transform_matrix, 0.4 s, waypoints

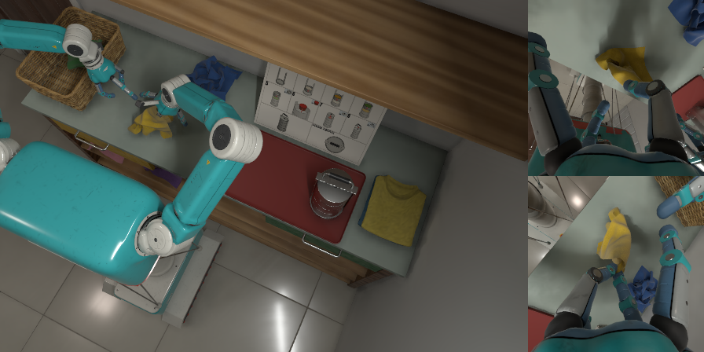R 405 -26 219, 4 48 -88, 100 -6 1, 0, tips 0 -6 125, 76 0 122, 0 1 126, -83 0 119. L 409 148 219, -3 -21 -98, 99 -17 1, 32, tips 0 23 123, 96 0 108, 0 -23 123, -96 0 109. Base. Camera -44 -583 1330, 31 14 -94, 40 -92 0
right matrix: 0.051 0.998 0.036 0.405 0.877 -0.062 0.477 -0.026 0.479 0.007 -0.878 0.219; gripper: 0.000; thumb: 0.000 -0.006 0.125; index: 0.076 0.000 0.122; middle: 0.000 0.001 0.126; ring: -0.083 0.000 0.119
left matrix: 0.169 0.985 -0.027 0.409 0.963 -0.170 -0.208 0.148 -0.210 0.009 -0.978 0.219; gripper: 0.032; thumb: 0.000 0.023 0.123; index: 0.096 0.000 0.108; middle: 0.000 -0.023 0.123; ring: -0.096 0.000 0.109
base: 0.000 0.000 0.000

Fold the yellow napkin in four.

right matrix: 0.031 0.999 0.023 0.405 0.927 -0.037 0.374 -0.035 0.375 0.010 -0.927 0.240; thumb: 0.000 0.026 0.099; middle: 0.000 -0.041 0.086; ring: -0.085 0.000 0.117
left matrix: 0.046 0.999 -0.015 0.406 0.951 -0.048 -0.306 0.160 -0.306 0.000 -0.952 0.216
